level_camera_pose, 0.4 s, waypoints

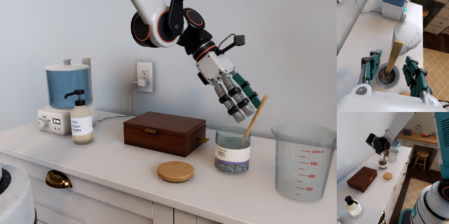R 191 184 699, 58 75 -32, -49 0 -87, 71. Camera 353, 0 27 96, 100 0 0
R548546425558575468451500413071

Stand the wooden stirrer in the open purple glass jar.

R548546425558575467451500413102
